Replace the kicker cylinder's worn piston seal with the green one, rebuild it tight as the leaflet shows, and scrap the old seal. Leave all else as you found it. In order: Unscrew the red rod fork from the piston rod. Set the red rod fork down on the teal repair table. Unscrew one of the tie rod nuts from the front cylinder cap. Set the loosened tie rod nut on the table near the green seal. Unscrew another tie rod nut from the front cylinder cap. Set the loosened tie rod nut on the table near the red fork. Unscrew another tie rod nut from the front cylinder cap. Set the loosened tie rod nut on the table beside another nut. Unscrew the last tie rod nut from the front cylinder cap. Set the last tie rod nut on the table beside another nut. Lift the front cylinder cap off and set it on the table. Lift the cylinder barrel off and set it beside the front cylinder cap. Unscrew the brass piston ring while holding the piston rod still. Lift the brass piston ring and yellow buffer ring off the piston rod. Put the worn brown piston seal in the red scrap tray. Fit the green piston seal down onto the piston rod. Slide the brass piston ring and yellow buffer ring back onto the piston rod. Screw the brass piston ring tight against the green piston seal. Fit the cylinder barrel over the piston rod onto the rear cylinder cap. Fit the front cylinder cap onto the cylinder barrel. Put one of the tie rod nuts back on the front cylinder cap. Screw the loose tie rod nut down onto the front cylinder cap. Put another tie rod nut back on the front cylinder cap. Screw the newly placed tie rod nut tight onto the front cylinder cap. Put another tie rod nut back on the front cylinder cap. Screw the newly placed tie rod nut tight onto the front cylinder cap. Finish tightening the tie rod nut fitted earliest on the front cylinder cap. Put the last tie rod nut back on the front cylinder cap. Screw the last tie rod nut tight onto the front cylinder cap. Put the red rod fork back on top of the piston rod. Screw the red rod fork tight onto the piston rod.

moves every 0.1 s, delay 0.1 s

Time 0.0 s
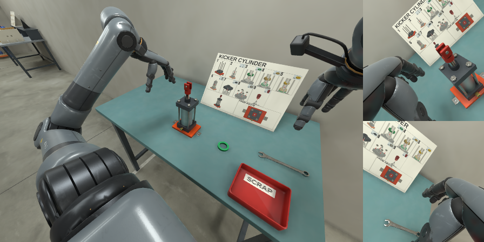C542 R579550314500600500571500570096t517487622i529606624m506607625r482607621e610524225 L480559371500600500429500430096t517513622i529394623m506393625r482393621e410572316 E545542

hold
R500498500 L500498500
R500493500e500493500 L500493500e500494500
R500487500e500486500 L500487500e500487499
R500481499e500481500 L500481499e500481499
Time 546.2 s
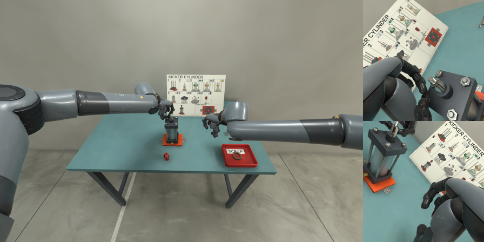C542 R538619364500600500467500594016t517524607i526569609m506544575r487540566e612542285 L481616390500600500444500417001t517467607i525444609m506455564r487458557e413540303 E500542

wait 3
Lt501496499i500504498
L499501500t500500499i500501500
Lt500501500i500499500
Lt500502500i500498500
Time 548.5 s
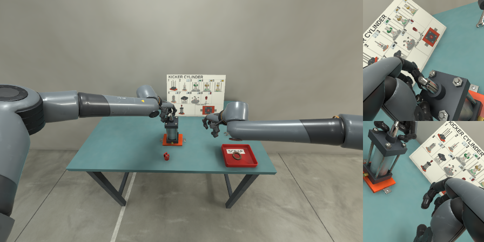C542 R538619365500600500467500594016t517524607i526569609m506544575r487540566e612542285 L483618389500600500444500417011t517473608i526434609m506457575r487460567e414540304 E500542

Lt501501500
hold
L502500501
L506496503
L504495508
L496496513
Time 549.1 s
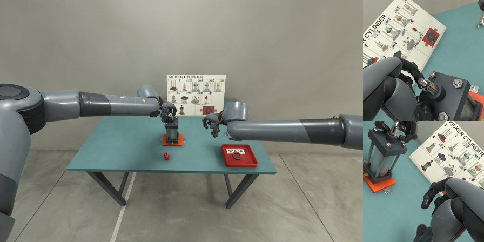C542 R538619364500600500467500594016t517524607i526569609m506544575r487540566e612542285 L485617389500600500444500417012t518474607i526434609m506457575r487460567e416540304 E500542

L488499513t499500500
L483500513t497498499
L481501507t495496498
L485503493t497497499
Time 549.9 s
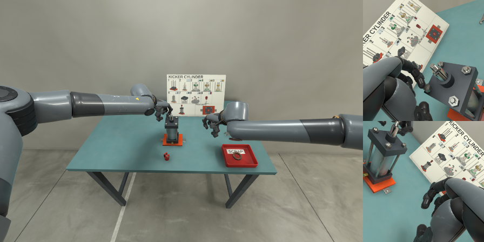C542 R538619364500600500467500594016t517524607i526569609m506544575r487540566e612542285 L479617388500600501445501417013t516473608i526429611m506457575r487460567e411540301 E500542

L514501498i500505498
L513499510i500502499
L507499517i500501500e517500509
L497500518i500499500
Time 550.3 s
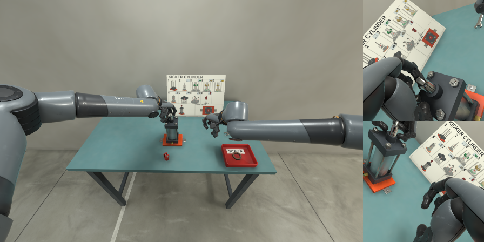C542 R538619365500600500467500594016t517524607i526569609m506544575r487540566e612542285 L484617389500600500444500417012t517474607i526435608m506457575r487460567e415540304 E500542

L488500515
L482499513t497498499i500499500
L481501507t495496498
L485504493
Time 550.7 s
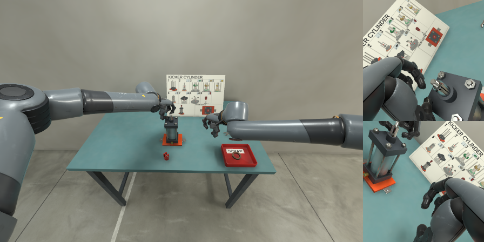C541 R538619365500600500467499594016t517524607i526569609m506544575r487540566e612542286 L480616394500600501444501417013t518474608i526434608m506457575r487460567e415541305 E500542

L493501483t500499500
L505498480
L513499483t501501500
L517501487i500504499
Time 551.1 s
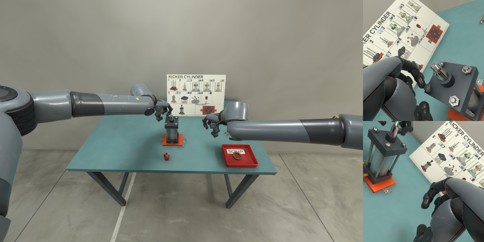C542 R538619364500600500467500594016t517524607i526569609m506544575r487540566e612542285 L479617388500600501445501417013t517473607i526430610m506457575r487460567e411540302 E500542

L514501497i499504499
L514499510
L507499518e517501509
L496500519i500499500
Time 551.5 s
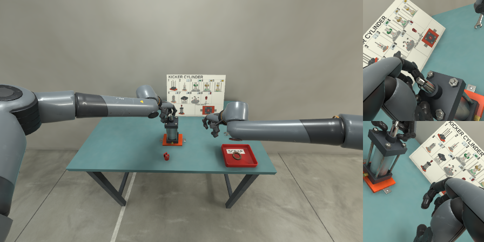C542 R538619365500600500467500594016t517524607i526569609m506544575r487540566e612542285 L485617389500600500444500417012t517474607i526434609m506457575r487460567e415540304 E500542

L488500515
L482499513
L480501507t495496498
L485504493t497497499
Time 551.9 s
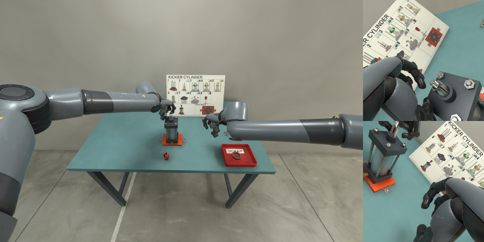C541 R538619365500600501467499594016t517524607i526569609m506544575r487540566e612542286 L480616394500600501444501417013t518475608i526433609m506457575r487460567e415541305 E500542

L494502483t499499500
L505498480
L512498483
L516501488i500504499e503496501
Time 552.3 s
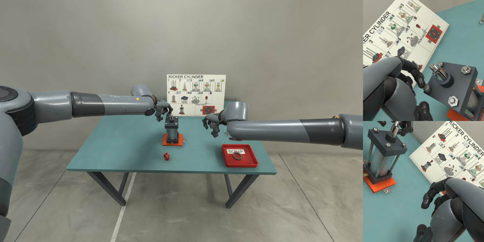C542 R538619365500600500467500594016t517524607i526569609m506544575r487540566e612542285 L479616388500600501444501417013t517473607i526430609m506457575r487460567e411539302 E500542

L514503498
L514499510
L506499517
L496499518
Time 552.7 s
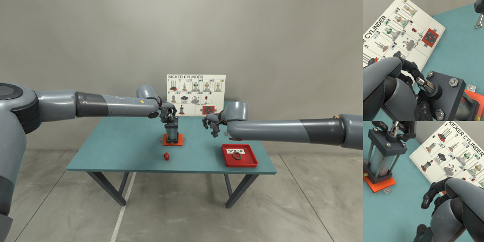C542 R538619364500600500467500594016t517524607i526569609m506544575r487540566e612542285 L485617389500600500444500417011t517473607i526434609m506457575r487460567e416540304 E500542

L488500515i500499500
L482500513
L483501509t496496498
L491503500
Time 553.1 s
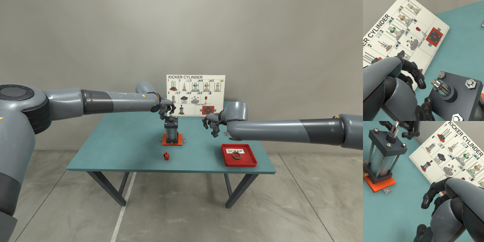C541 R538619365500600500467499594016t517524607i526569609m506544575r487540566e612542286 L480617394500600500444500417012t517474608i526434609m506457575r487460567e415541305 E500542

L496500495
L500498494
Lt501500500
hold
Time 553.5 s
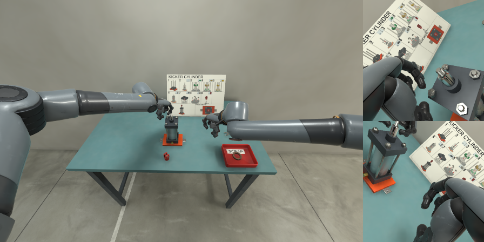C541 R538619365500600500467500594016t517524607i526569609m506544575r487540566e612542286 L478617393500600500444500417011t517473607i526434609m506457575r487460567e414541304 E500542

hold
hold
hold
hold
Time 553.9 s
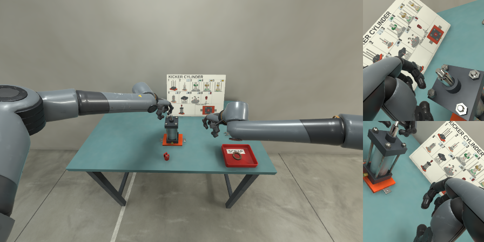C542 R538619364500600500467500594016t517524607i526569609m506544575r487540566e612542285 L478617392500600500444500417011t518473607i526434609m506457575r487460567e414541303 E500542

hold
L500499500
hold
hold
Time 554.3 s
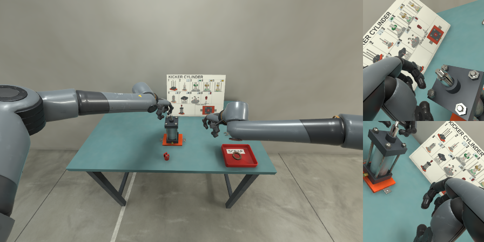C542 R538619364500600500467500594016t517524607i526569609m506544575r487540566e612542285 L478617392500600500444500417011t518473607i526434609m506457575r487460567e414541303 E500542

hold
L504501495
L510502491
L515500492e505495502
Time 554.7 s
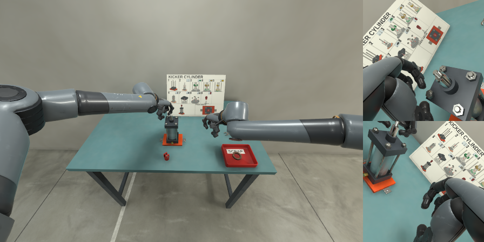C542 R538619364500600500467500594016t517524607i526569609m506544575r487540566e612542285 L480617391500600500444500417011t518473607i526434609m506457575r487460567e413541303 E500542

L516499497
L506499506
L493500512
L486499513500500500500
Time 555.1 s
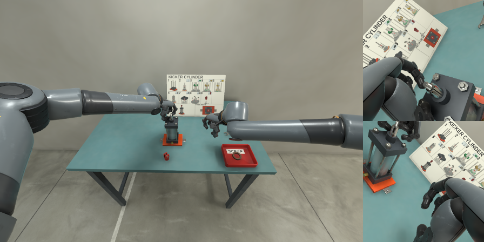C541 R538619365500600500467500594016t517524607i526569609m506544575r487540566e612542286 L483617392500600500444500417014t519475608i526434609m506457575r487460567e416540305 E500542

L484501509t498498499
L487503497
L490501485
L499499480
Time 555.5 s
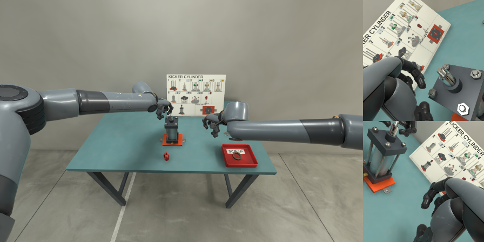C542 R538620364500600500467500594016t517524607i526569609m506544575r487540566e612542285 L477617391500600500444500417012t517473607i526434609m506457575r487460567e412540302 E500542

L509499482
L516501487i500503499
L516502492
L514500504i499504499e513498507
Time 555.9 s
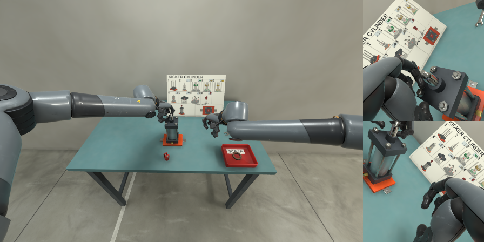C542 R538619364500600500467500594016t517524607i526569609m506544575r487540566e612542285 L482617386500600500444500417012t517473607i526433609m506457575r487460567e411539302 E500542

L511498514i500501500e517500509
L500498519
L490500517
L484499514t499499500i500499500
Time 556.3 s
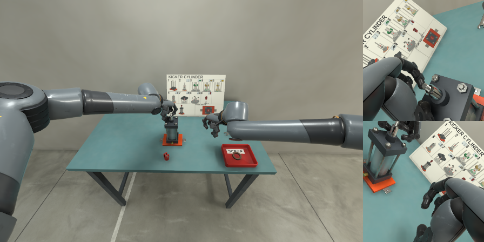C541 R538619365500600500467500594016t517524607i526569609m506544575r487540566e612542286 L483617392500600499444500417014t521476609i526435609m506457575r487460567e416540305 E500542

L481500511t495497499
L485503498
R500500501 L489502486
L501500480t501500500
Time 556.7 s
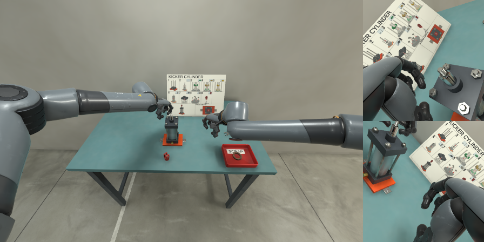C542 R538619364500600500467500594016t517524607i526569609m506544575r487540566e612542284 L477617391500600500444500417011t516473608i526434609m506457575r487460567e412540302 E500542

L510499481
L516500486e502494500
L516501492i499505499e506497503
L514500504e511500506
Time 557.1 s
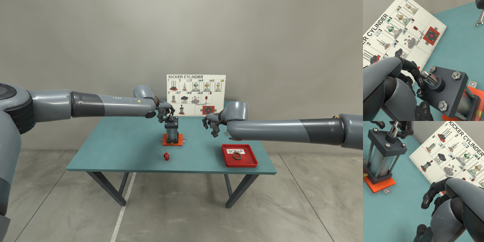C542 R538619365500600500467500594016t517524607i526569609m506544575r487540566e612542285 L482617386500600500444500417012t517473608i526433609m506457575r487460567e412538302 E500542

L510499514i500501500e515505509
L500499519e512505507
L490500517
L485498513
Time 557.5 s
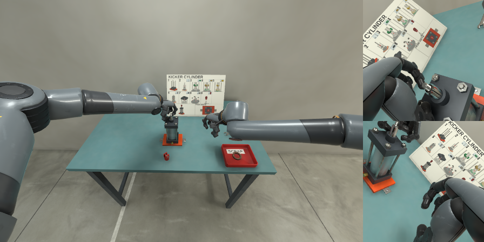C541 R538619365500600500467500594016t517524607i526569609m506544575r487540566e612542286 L483617392500600500444499417014t521476609i526434609m506457575r487460567e416540305 E500542

L483500510t496497498
L485503498t498497499
L489502486t499499499
L500499480
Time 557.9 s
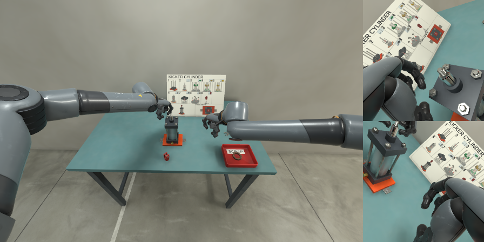C542 R538620364500600500467500594016t517524607i526569609m506544575r487540566e612542285 L477618391500600500444500417011t517473607i526434609m506457575r487460567e412540302 E500542

L510498482t501501500
L517500486
L516502491e506497503
L514501503i500503499
